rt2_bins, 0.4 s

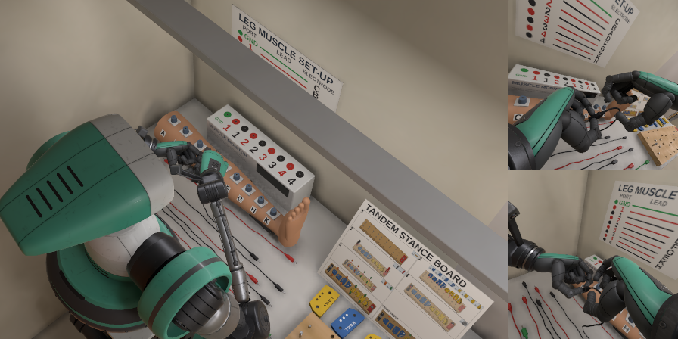R 341 149 1104, 0 50 -87, 87 43 25, 11, tips 17 29 106, 18 65 108, 6 43 74, -10 40 66, -22 39 60. L 344 162 1070, 1 -90 -43, -100 -1 0, 1, tips 18 -35 106, 19 -56 108, 6 -45 62, -10 -43 56, -22 -42 51. Base. Camera -256 -584 2420, 44 38 -81, 71 -70 6

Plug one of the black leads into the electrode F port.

0 129 131 123 132 130 123 226 128 128 128 128 128 128 128 128 128 128 128 128 128 128 128 128 128 128 128 128 128 254 128 126 128 129 130 127 128 128 128 128 128 128 128 128 128 128 128 128
